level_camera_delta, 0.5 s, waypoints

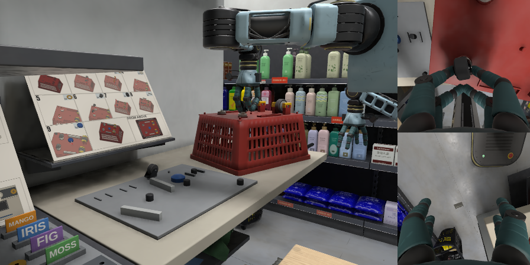R 650 257 1215, 0 100 0, -85 0 -52, 112, tips 19 -66 131, 19 66 131, -19 66 131, -19 -66 131. L 173 90 1038, 1 100 0, 65 0 76, 19, tips 19 18 130, 19 -18 130, -19 -5 126, -19 5 126. Base. Camera 303, 0 17 99, 100 0 0

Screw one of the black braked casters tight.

R500500500 L480499494501635500485t500472486i500541474m500526482r500475482 B500500500
